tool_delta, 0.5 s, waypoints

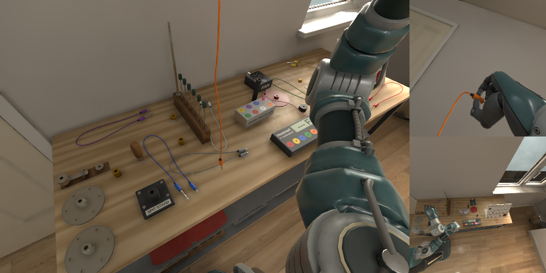R 41 -78 360, -72 49 50, -32 -87 39, 1, tips 19 34 106, 19 55 108, 6 45 63, -10 43 56, -22 41 51. Base. Camera 595, 0 76 65, 100 0 0

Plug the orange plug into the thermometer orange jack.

R494456501501503500499t501513494i504484489m500500500r500500500l501499501 B500500500
